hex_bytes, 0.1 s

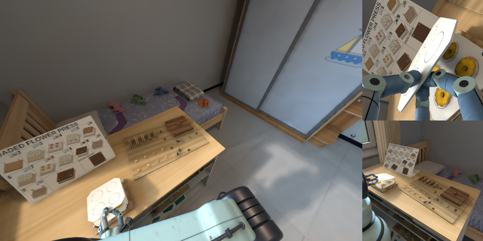R -311 644 111, -57 19 80, 12 98 -15, 0, tips 0 -10 143, 5 3 143, -5 3 142. Base. Camera 751, 0 70 72, 100 0 0

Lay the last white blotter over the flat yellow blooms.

7EA84D814800800800E51800800800800800800800800800800800800
